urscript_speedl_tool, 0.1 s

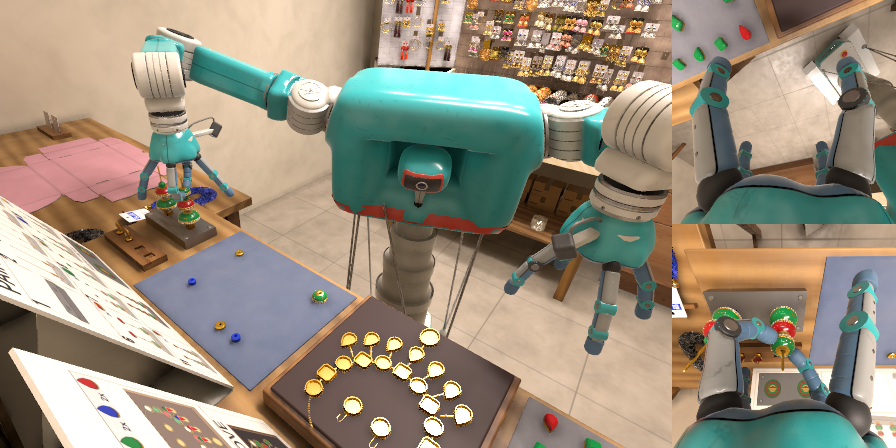R -276 340 635, 0 100 -1, 9 -1 -100, 20, tips 0 -18 111, 85 0 118, 0 15 111, -76 0 121. L 301 311 343, 0 100 1, -97 0 25, 126, tips 0 73 123, 73 0 123, 0 -73 123, -73 0 123. Base. Camera 431, 2 53 85, 100 -3 0

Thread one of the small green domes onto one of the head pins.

speedl(in_tool([0.005, -0.003, -0.030, 0.00, 0.00, 0.00]), a=5) # right
rq_move(205) # right
set_thumb([0.000, -0.013, 0.004]) # right
set_index([0.000, 0.000, 0.000]) # right
set_middle([0.000, 0.023, 0.004]) # right
set_ring([0.000, 0.000, 0.000]) # right
speedl(in_tool([0.000, 0.000, 0.000, 0.00, 0.00, 0.00]), a=5) # left
rq_move(0) # left
set_thumb([0.000, 0.000, 0.000]) # left
set_index([0.000, 0.000, 0.000]) # left
set_middle([0.000, 0.000, 0.000]) # left
set_ring([0.000, 0.000, 0.000]) # left
set_base([0.000, 0.000, 0.00])
